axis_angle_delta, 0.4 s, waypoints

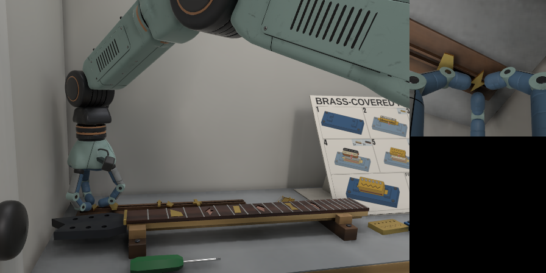R 645 -68 894, 0 0 -100, 74 68 0, 19, tips 0 -18 132, 15 9 133, -15 9 133. Base. Camera 105 328 1157, 54 -83 -16, -83 -55 3

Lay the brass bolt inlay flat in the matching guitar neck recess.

position: 0.0 0.0 0.0; gripper: 0.4; thumb: 0.0 0.8 0.0; index: -0.8 -0.5 -0.1; middle: 0.8 -0.5 -0.1
